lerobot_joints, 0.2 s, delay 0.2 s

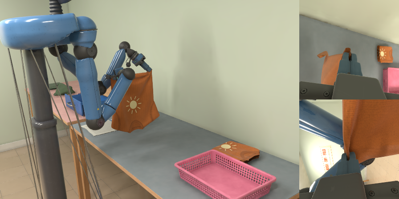R joints -10 -4 141 71 -88 40, 356 48 432, 10 97 -21, 12 -22 -97, 4. L joints -9 33 116 14 -107 21, 631 73 438, 59 -34 -73, -9 -93 36, 4. Torso joints 773. Base. Camera -472 -1607 759, 53 81 -25, 83 -56 -6
{"right_j1.pos": -9.8, "right_j2.pos": -4.1, "right_j3.pos": 140.7, "right_j4.pos": 70.5, "right_j5.pos": -88.0, "right_j6.pos": 40.4, "right_grip.pos": 4, "left_j1.pos": -9.4, "left_j2.pos": 32.5, "left_j3.pos": 115.9, "left_j4.pos": 14.4, "left_j5.pos": -106.8, "left_j6.pos": 20.7, "left_grip.pos": 4, "t1.pos": 773.0, "forward.pos": 0.0, "left.pos": 0.0, "turn_left.pos": 0.0}

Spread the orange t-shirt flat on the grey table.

{"right_j1.pos": -9.3, "right_j2.pos": -4.3, "right_j3.pos": 140.9, "right_j4.pos": 71.0, "right_j5.pos": -88.2, "right_j6.pos": 40.3, "right_grip.pos": 0, "left_j1.pos": -9.8, "left_j2.pos": 32.5, "left_j3.pos": 116.1, "left_j4.pos": 14.1, "left_j5.pos": -106.9, "left_j6.pos": 20.8, "left_grip.pos": 6, "t1.pos": 773.1, "forward.pos": 23.6, "left.pos": 55.5, "turn_left.pos": -1.6}
